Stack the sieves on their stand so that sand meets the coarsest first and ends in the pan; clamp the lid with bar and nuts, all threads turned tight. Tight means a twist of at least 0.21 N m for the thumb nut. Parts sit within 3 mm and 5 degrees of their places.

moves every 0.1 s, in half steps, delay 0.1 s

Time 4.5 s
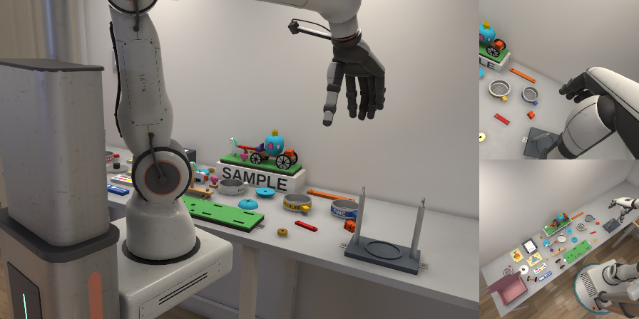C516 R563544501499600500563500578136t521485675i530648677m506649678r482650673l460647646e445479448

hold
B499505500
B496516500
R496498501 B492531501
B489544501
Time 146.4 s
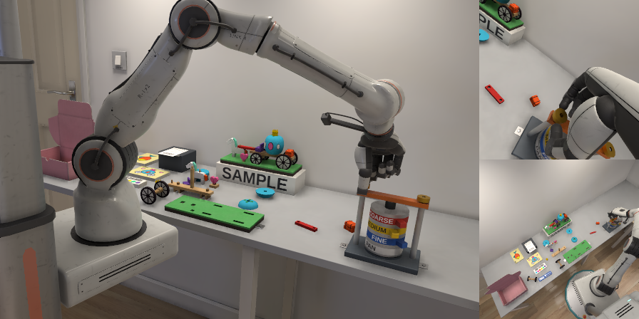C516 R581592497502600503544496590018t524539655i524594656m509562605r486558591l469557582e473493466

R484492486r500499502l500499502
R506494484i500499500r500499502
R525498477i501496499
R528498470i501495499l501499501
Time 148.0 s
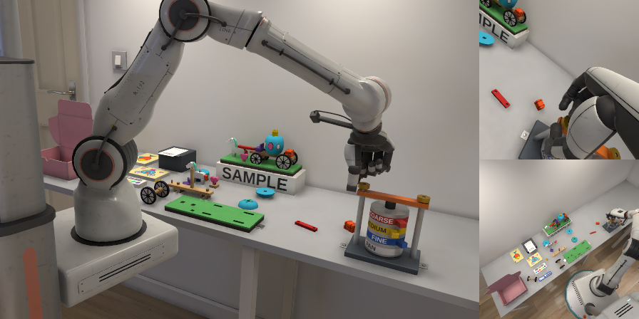C516 R576591497503600504544495590016t526541654i525594656m509562605r486557594l470555585e468490466

R528498487t498498501
R536498487i499501500
R535498477
R531500469
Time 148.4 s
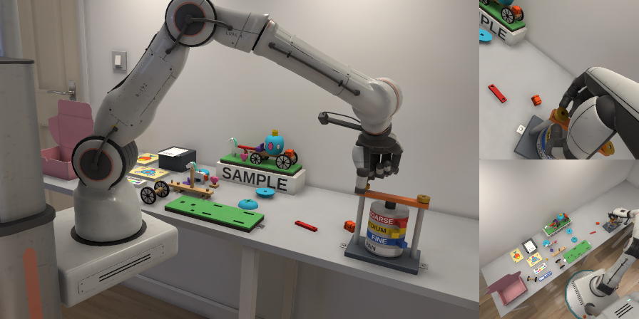C516 R582591495502600504543496590020t524539654i524598657m509562605r486557594l470555585e473493465

R529498491i500495499
R530498536
R518498553i500498500
R490498534i500501500
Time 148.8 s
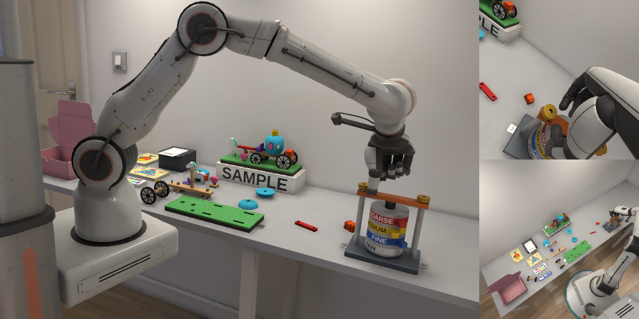C516 R588592498501600503544496590018t524539655i524594656m509562605r486557594l470555585e478497466

R468498512i500501500
R458498515502500500500
R460498522t504503500
R464498530
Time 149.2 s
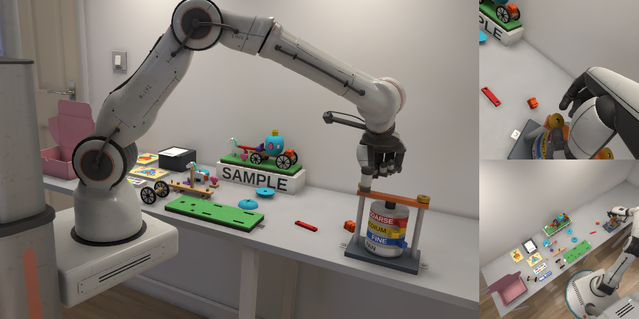C516 R582591501502600504543496590024t522533656i524595656m509562605r486557594l470555585e473493467

R468498510t504508498
R464498466t502507498
R478500448t501502499
R506498467t499499500
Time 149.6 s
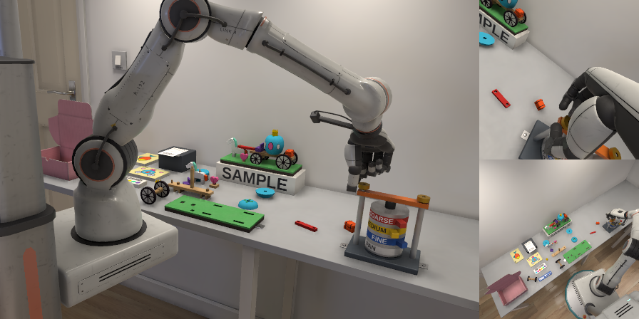C516 R576591497503600504544495590016t526541654i524595656m509562605r486557594l470555585e468490466

R528500487
R536498487
R535498477
R529498470i500496499
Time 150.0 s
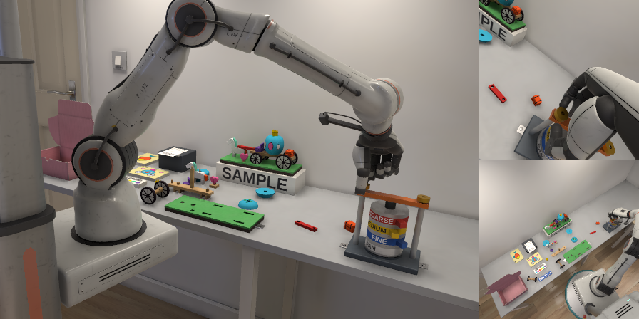C516 R582591495502600504543496590019t525540654i524598657m509562605r486557594l470555585e474494465

R527498491i500495499
R530498536i500495499
R518498553i500499500
R490498534
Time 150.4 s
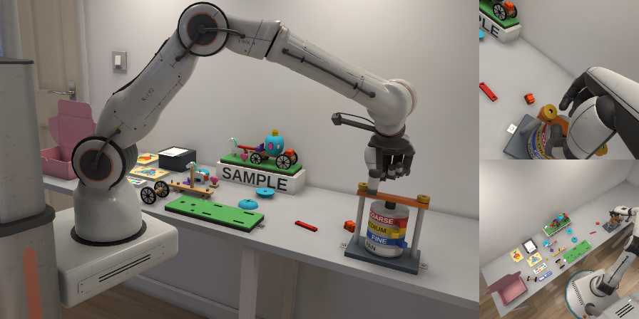C516 R588592499501600504543496590017t524539654i524593656m509562605r486557594l470555585e478497466

R468498512i500501500
R458498515t502501500
R458498523t504502500
R464500530t505505500
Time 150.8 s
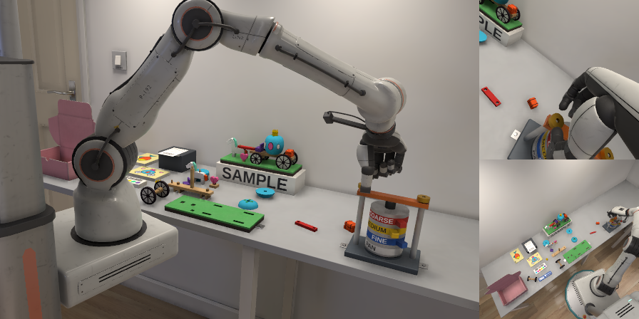C516 R581592501502600504543496590023t522533656i524594657m509562605r486557594l470555585e473493467

R469498508t504507499
R466498465t502507499
R477498448t500502499
R504498468t499499500
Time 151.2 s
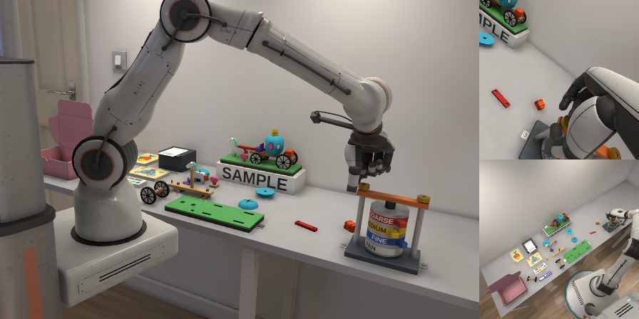C516 R576592497503600504544495590016t526541655i524594657m509562605r486557594l470555585e468490466

R528498487
R538500486
R537500476t499499500
R529500470i500496499
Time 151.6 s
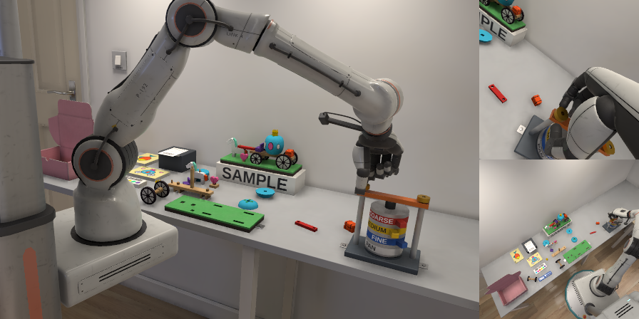C516 R582592494502600504543496590019t525539655i524598657m509562605r486557594l470555585e474494465

R527498493i500495499
R530498536
R518498553
R490498534i500501500
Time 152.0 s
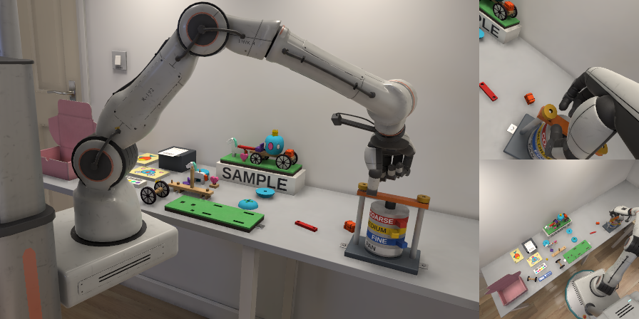C516 R588592498501600504543496590018t524539655i524593656m509562605r486557594l470555585e478497466

R468496512i500501500
R458496513t502501500
R460498522
R466500529t505506499
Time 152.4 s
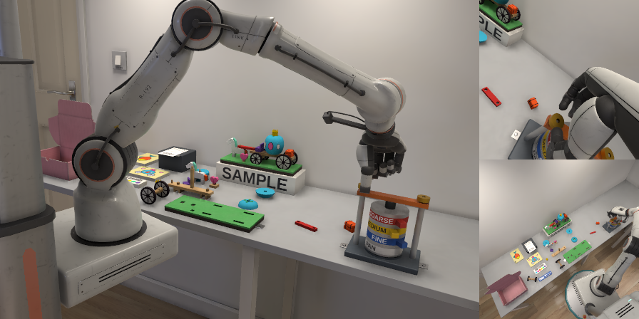C516 R581592501502600504543496590023t522533656i524594657m509562605r486557594l470555585e473493467

R469500508
R464498466t503508498
R477498448t500503499
R506498467t499499500
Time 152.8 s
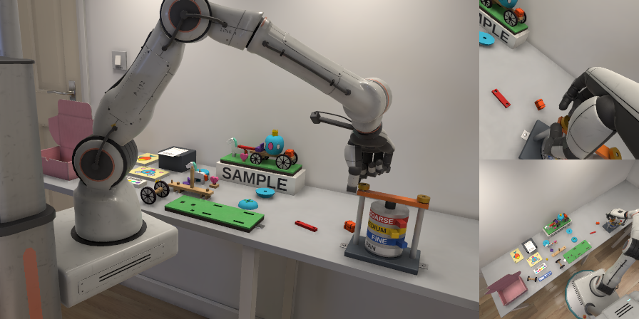C516 R576592497503600504544495590016t526541654i524594657m509562605r486557594l470555585e468490466

R528498487
R538498486
R529498491t499499500
R513500509i500496499
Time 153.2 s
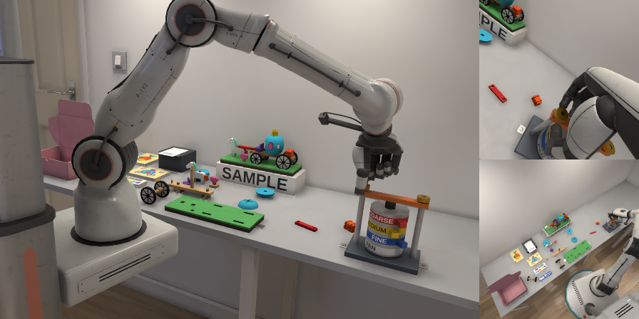C516 R582592495502600504543496590019t525539654i524597657m509562605r486557594l470555585e473493465

R499498519i500496499
R495498514
Ri500500499
Ri500501500
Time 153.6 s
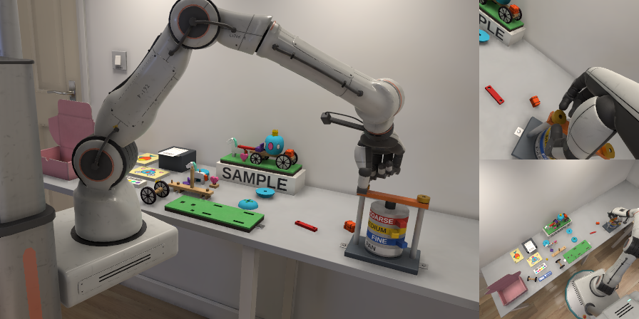C516 R582592498502600504544496590018t524539654i524594656m509562605r486557594l470555585e473493466

hold
R491498496
R478498487
R483498482
R508496482i500499500
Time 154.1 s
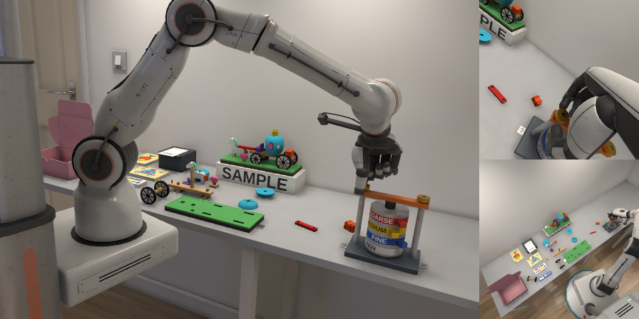C516 R579592496502600504544495590020t524539654i524598657m509562605r486557594l470555585e471492465

R525498477i500496499
R528500472i500494498
R527500493
R531498533i501494498
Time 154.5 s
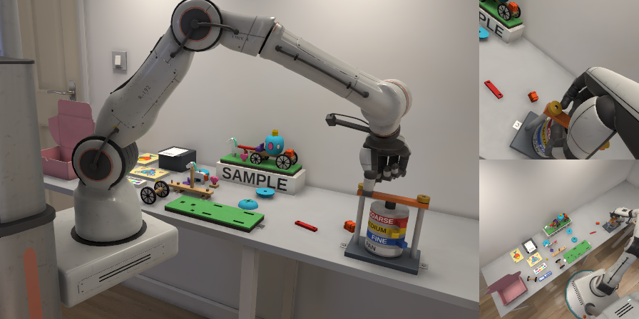C516 R585592493502600504544496590018t524539654i524594656m509562605r486557594l470555585e476495464

R517498551i500498499
R490498534i500501500
R469498514i500502501
R460498514
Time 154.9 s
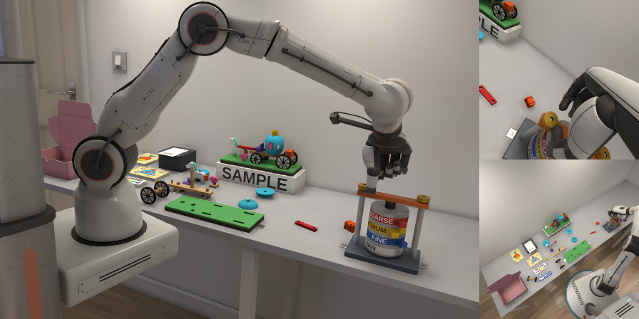C516 R585592499502600503543496590020t521537655i524594656m509562605r486557594l470555585e476495466

R460498522t504502500
R464498530t505505499
R467498508t505507499
R466498465t503507499
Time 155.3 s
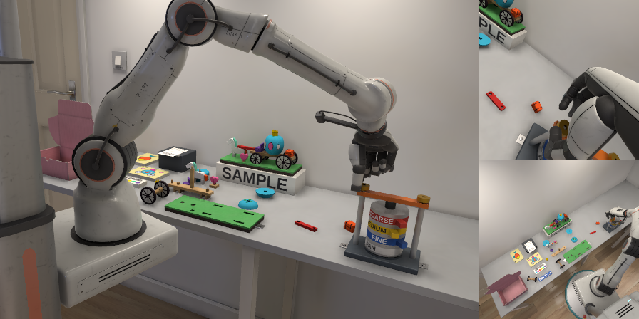C516 R578592503502600504543496590019t525538655i524594657m509562605r486557594l470555585e470491468

R478498448t500502500
R506498467t498499500
R528500487
R538500486i499500500
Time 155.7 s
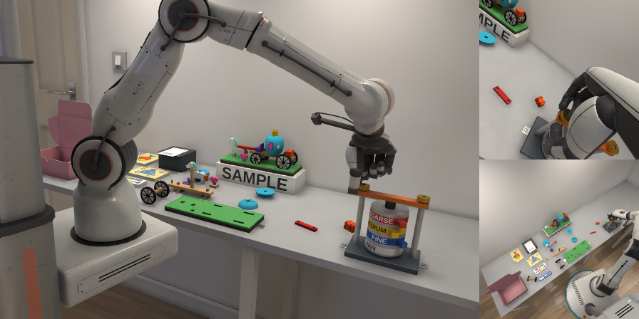C516 R578592496502600504543495590018t525540655i525596657m509562605r486557594l470555585e470491465

R537500476
R529498470i500496499
R527498491i500495498
R532498535i501495498
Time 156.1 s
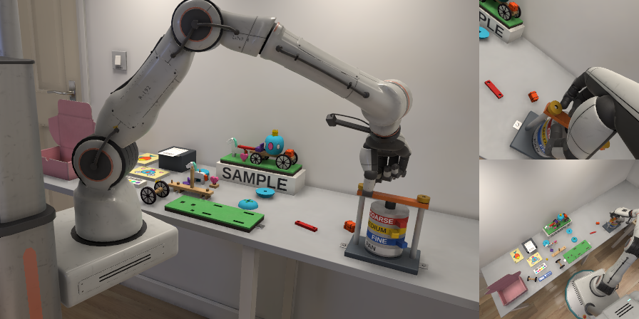C516 R585592492502600504544496590018t524539655i524595657m509562605r486557594l470555585e476495464

R518498553i500498499
R490498534i500500501
R468498512i500501501
R458498515
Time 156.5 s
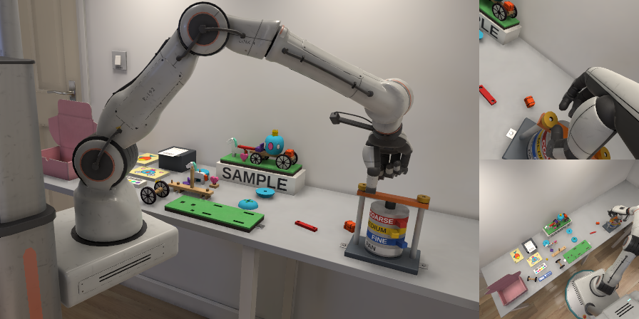C516 R586592499502600503543496590020t521537655i524594657m509562605r486557594l470555585e476495466

R458498523t504502500
R466498529t505505499
R469498508t504507499
R464498466
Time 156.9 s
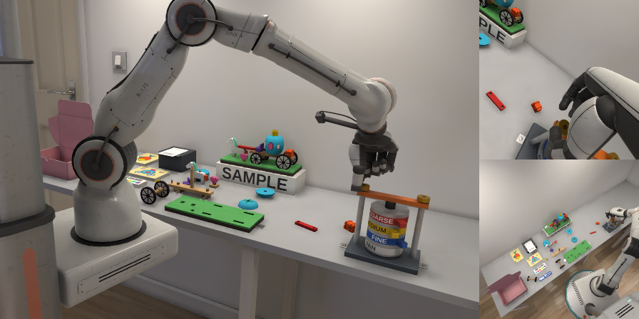C516 R578592503502600504543496590019t525538655i524594657m509562605r486557594l470555585e470491467

R477498448t500502500
R507498469t499499500
R528500489
R538500486
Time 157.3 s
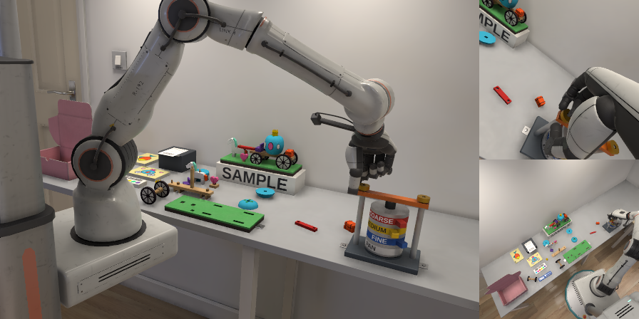C516 R578592496502600504543495590018t525540655i525596657m509562605r486557594l470555585e470491465

R537500474t499499500
R529498470i499496499
R527498493i500495498
R532498535i500494498
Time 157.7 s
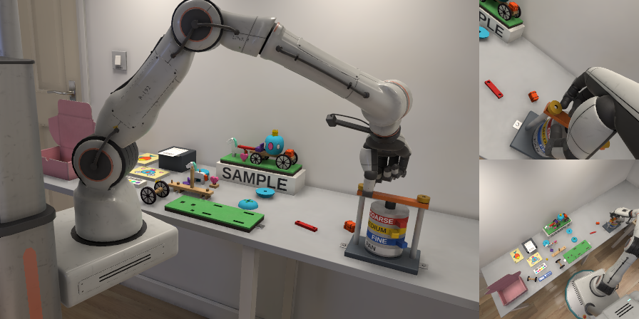C516 R585592492502600504544496590019t524539655i524595657m509562605r486557594l470555585e476495464

R518498553i500498499
R490498534i500501500
R469498514i500501500
R458498515
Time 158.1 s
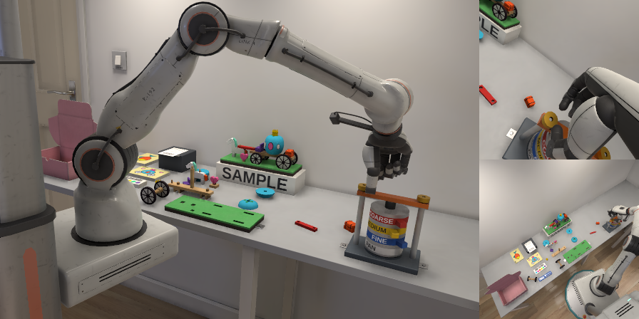C516 R585592499502600503543496590020t521537655i524594656m509562605r486557594l470555585e476495466

R460498522t504503499
R466498529t505505499
R469498508t504507498
R464498466t502507499
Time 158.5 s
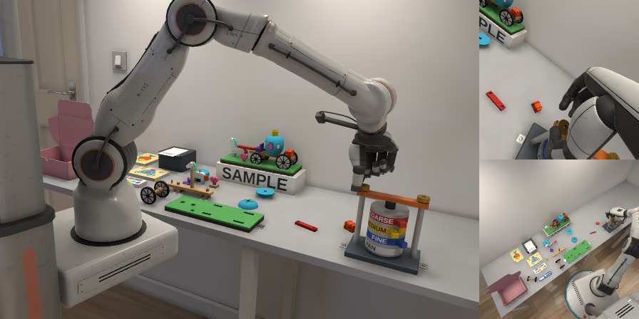C516 R578592503502600504543496590019t525538655i524594656m509562605r486557594l470555585e470491467

R478498448t500502499
R506498467t499499500
R528500489
R538498486t499498501
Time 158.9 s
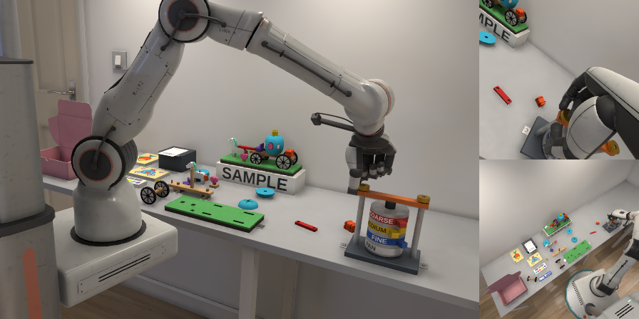C516 R578592497502600504543495590018t525540654i525596656m509562605r486557594l470555585e470491465

R537500476
R531500469
R527498491i500495499
R530498536i500495499
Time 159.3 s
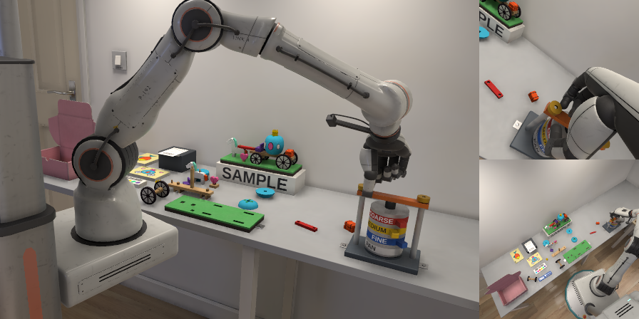C516 R585592492502600504544496590019t524539655i524595656m509562605r486557594l470555585e476495464

R518498553i500498500
R490498534i500501500
R468496512i500501500
R458498515
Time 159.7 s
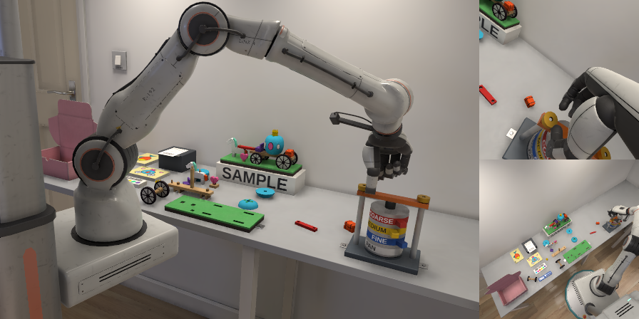C516 R585592499502600503543496590021t521536655i524594656m509562605r486557594l470555585e476495466

R460498522t503503499
R466498529t504506499
R469498508t503507498
R466498465t502507498
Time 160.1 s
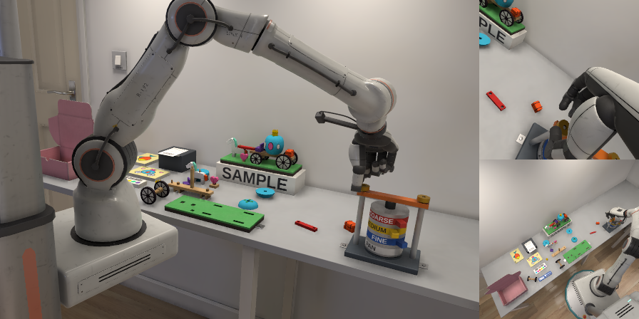C516 R578592503502600504543496590018t525539655i524594656m509562605r486557594l470555585e470491468

R478498448t500502499
R506498467t499499500
R528500489t499498501
R538500486t499498501
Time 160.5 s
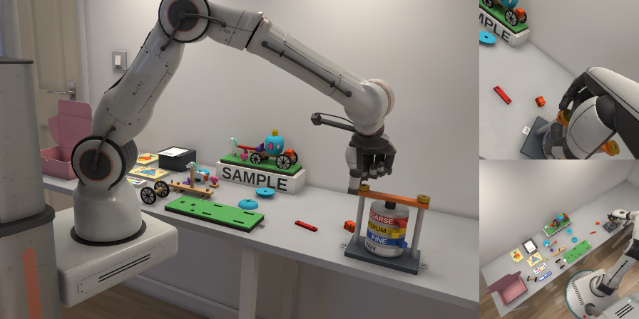C516 R578592496502600504543495590018t525540654i525596657m509562605r486557594l470555585e470491465

R528500489
R512498507i500496499
R499498519i500495499
R497498513
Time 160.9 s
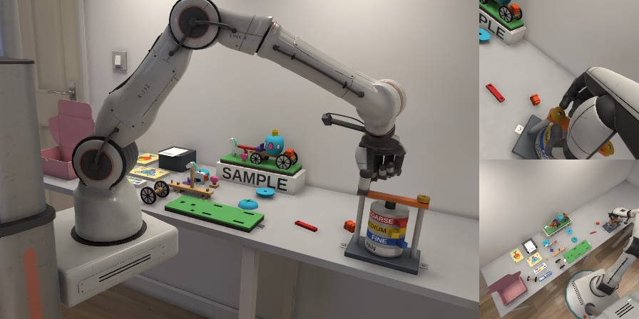C516 R582592497502600504543496590018t524539655i524594656m509562605r486557594l470555585e473493466

R497498505i500499500
Ri500501500
hold
Rt500505500i500495500
R498500500t500510500i501489501
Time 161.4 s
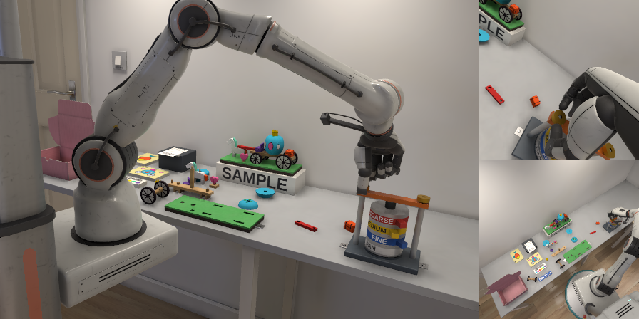C516 R582592498502600504544496590018t524539655i524594656m509562605r486557594l470555585e473493466

Rt500502499i500498499r500500499
R498500500t501508496i501494496m500500497r500501497l500501498
Rt502515493i503487492m500499495r500500496l501500496
Rt503521491i504482491r500500496l501501496
